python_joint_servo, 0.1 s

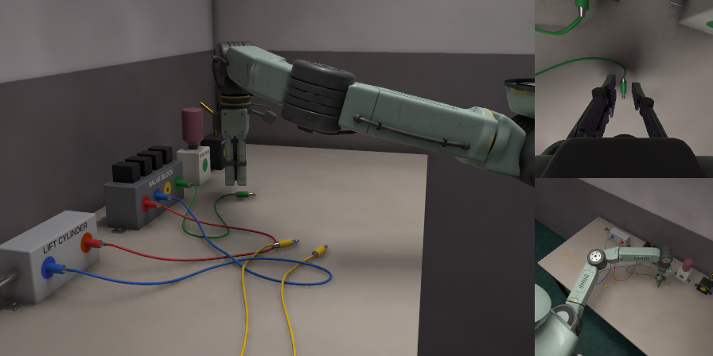R joints -23 104 89 80 76 93 109, 784 -178 50, 0 0 -100, 24 -97 0, 26. Torso joints 578. Base. Camera 408 936 380, 26 -93 -28, -96 -27 0
arm.servo_j([-0.406, 1.818, 1.551, 1.394, 1.330, 1.629, 1.905])
arm.gripper.move(0.026)
torso.move(0.578)
base.move(0.000, 0.000, 0.000)

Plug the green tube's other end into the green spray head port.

arm.servo_j([-0.407, 1.811, 1.557, 1.400, 1.337, 1.621, 1.901])
